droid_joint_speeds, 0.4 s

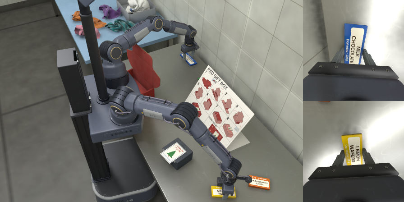R joints 41 61 -15 55 -1 50 -28, 452 -612 795, 0 1 -100, -31 -95 0, 54. L joints 25 75 2 37 -23 61 -92, 625 425 795, 0 0 -100, -98 -21 0, 58. Torso joints 584. Base. Camera -2 -1169 2127, 14 68 -72, 97 -24 -3

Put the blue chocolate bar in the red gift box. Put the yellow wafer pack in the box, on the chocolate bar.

[-0.05, -0.22, 0.00, 0.17, -0.04, 0.04, -0.06, 0.55, -0.04, -0.23, 0.00, 0.20, 0.00, 0.04, 0.04, 0.52, 0.001, 0.000, 0.000, 0.000]
